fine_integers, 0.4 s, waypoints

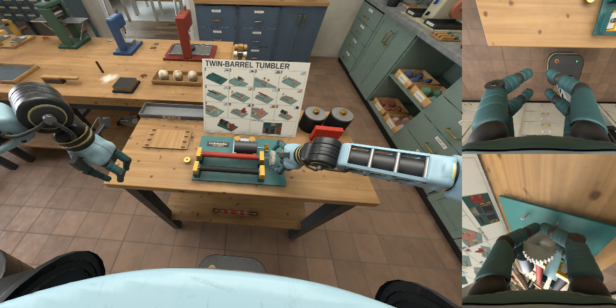R 496 -147 55, 48 28 -83, -87 -1 -50, 0, tips 19 -5 130, 19 8 131, -19 36 131, -19 -34 131. L 329 341 176, 0 0 -100, 1 -100 0, 18, tips 18 17 131, 19 -17 131, -19 -17 131, -19 18 131. Base. Camera 125 6 581, 58 4 -81, 8 -100 0
49595,-14672,5467,-18925,17399,-2218,0,1858,-497,13047,1857,816,13069,-1857,3620,13111,-1857,-3356,13078,32912,34050,17570,31403,102,28,1833,1839,1718,13115,1857,-1735,13108,-1857,-1745,13089,-1857,1769,13081,0,0,0

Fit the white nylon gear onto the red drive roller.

49723,-14181,5440,-18922,17401,-2217,29,1858,-373,12975,1857,519,12891,-1857,3073,13006,-1857,-2856,12989,32915,34045,17570,31406,102,8,1812,1841,1738,13130,1857,-1744,13103,-1857,-1666,13080,-1857,1780,13076,20,-2,0
